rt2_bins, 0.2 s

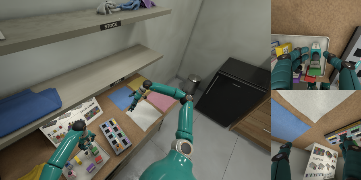R 600 -253 158, 33 41 -85, -79 62 0, 126, tips 0 -75 146, 12 74 147, -12 74 147. L 556 164 77, 0 0 -100, 14 -99 0, 38, tips 0 28 146, 12 -27 147, -12 -27 147. Base. Camera 115 185 949, 50 -51 -70, -68 -74 5

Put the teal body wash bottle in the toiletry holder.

0 128 128 128 128 128 128 0 128 128 128 128 128 128 128 128 128 128 128 124 128 128 128 177 128 128 128 128 128 128 128 128 128 128 128 128
